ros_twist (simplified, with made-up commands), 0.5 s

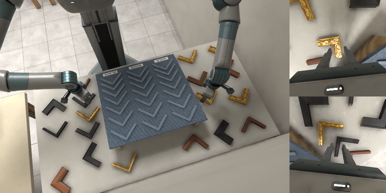R 445 -150 41, 0 0 -100, -72 -70 0, 37. L 564 521 41, 0 0 -100, 75 -66 0, 52. Base. Camera 903 122 1086, -36 6 -93, 20 98 -2

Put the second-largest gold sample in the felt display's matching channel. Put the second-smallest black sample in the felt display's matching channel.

right_twist: {linear: {x: -0.001, y: 0.000, z: -0.020}, angular: {x: 0.00, y: 0.00, z: 0.00}}
right_gripper: {position: 0.037}
left_twist: {linear: {x: 0.000, y: 0.000, z: -0.020}, angular: {x: 0.00, y: 0.01, z: 0.00}}
left_gripper: {position: 0.052}
cmd_vel: {linear: {x: 0.000, y: 0.000}, angular: {z: 0.000}}
